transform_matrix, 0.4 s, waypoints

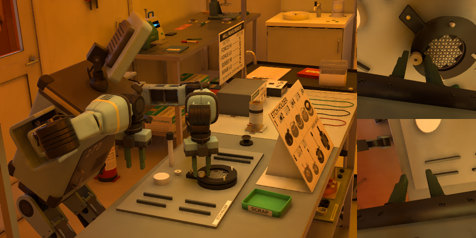R 355 -159 116, 1 0 -100, 100 10 1, 38. L 533 -26 56, 0 -1 -100, 84 54 0, 33. Base. Camera 1175 -1489 832, -42 84 -34, 90 43 -5
right matrix: -0.098 0.995 0.008 0.355 0.995 0.098 -0.003 -0.159 -0.004 0.008 -1.000 0.116; gripper: 0.038
left matrix: -0.544 0.839 0.002 0.533 0.839 0.544 -0.008 -0.026 -0.008 -0.003 -1.000 0.056; gripper: 0.033
base: 0.000 0.000 0.000

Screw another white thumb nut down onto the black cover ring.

right matrix: -0.098 0.995 0.008 0.356 0.995 0.098 -0.002 -0.159 -0.003 0.008 -1.000 0.116
left matrix: -0.704 0.710 0.004 0.525 0.710 0.704 -0.007 -0.008 -0.008 -0.003 -1.000 0.087
base: -0.001 0.000 0.000
